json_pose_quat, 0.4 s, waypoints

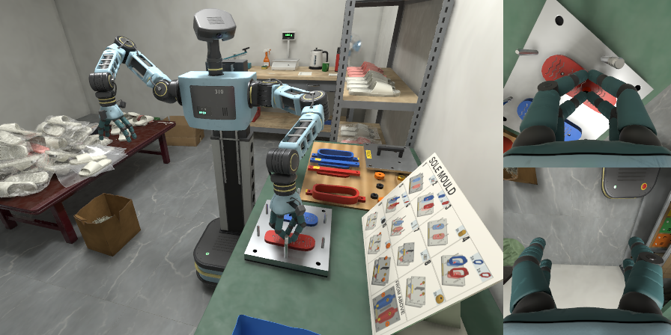R 302 -361 197, 0 0 -100, 0 100 0, 112, tips 19 -66 131, 19 66 131, -19 66 131, -19 -66 131. L 599 382 64, 16 12 -98, 56 -83 0, 0, tips 19 8 130, 19 -6 130, -19 -7 130, -19 6 130. Base. Camera 1185 431 603, -85 -22 -48, -23 97 -3
{"right": {"position": [0.302, -0.361, 0.197], "rotation": [0.001, -0.001, -1.000, 0.000], "gripper": 0.112, "thumb": [0.019, -0.066, 0.131], "index": [0.019, 0.066, 0.131], "middle": [-0.019, 0.066, 0.131], "ring": [-0.019, -0.066, 0.131]}, "left": {"position": [0.599, 0.382, 0.064], "rotation": [0.032, -0.951, -0.294, -0.095], "gripper": 0.000, "thumb": [0.019, 0.008, 0.130], "index": [0.019, -0.006, 0.130], "middle": [-0.019, -0.007, 0.130], "ring": [-0.019, 0.006, 0.130]}, "base": [0.000, 0.000, 0.000]}

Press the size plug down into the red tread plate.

{"left": {"position": [0.601, 0.383, 0.074], "rotation": [0.032, -0.950, -0.294, -0.104], "gripper": 0.027, "thumb": [0.019, 0.022, 0.131], "index": [0.019, -0.022, 0.131], "middle": [-0.019, -0.021, 0.131], "ring": [-0.019, 0.021, 0.131]}}
